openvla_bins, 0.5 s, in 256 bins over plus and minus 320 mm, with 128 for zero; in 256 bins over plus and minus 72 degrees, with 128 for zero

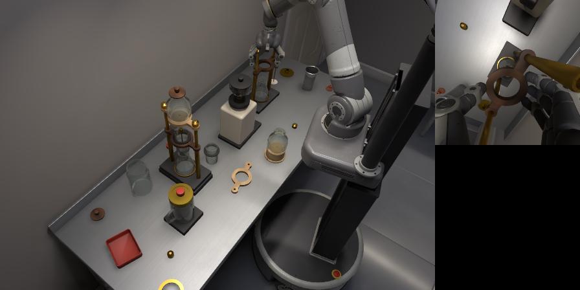R 230 -400 1694, -1 64 77, -98 -16 12, 84, tips 0 -55 176, 30 43 178, 0 51 178, -30 43 177. Base. Camera 2064, 1 -64 -77

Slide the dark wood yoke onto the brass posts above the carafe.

128 129 129 128 128 128 115 128 129 128 128 128 128 128 127 128 128 128 128 128 128 128
